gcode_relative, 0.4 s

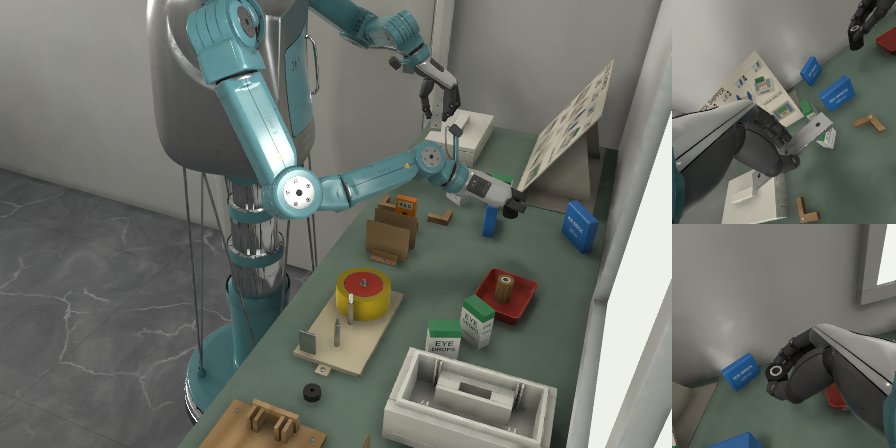R 593 -112 157, 53 62 -58, 76 -65 0, 25, tips 15 25 124, 25 65 125, 6 65 126. L 424 170 208, 0 0 -100, -100 1 0, 21, tips 15 -29 124, 21 -65 126, 4 -66 125. Base. Camera 405 -1292 846, -13 82 -56, 99 16 2

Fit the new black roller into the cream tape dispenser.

T1 G91 G1 X-92.1 Y-9.9 Z1.5 A0.2 B0.0 C-2.7 S10.4
T2 G91 G1 X0.0 Y0.0 Z0.0 A0.0 B0.0 C0.0 S6.7
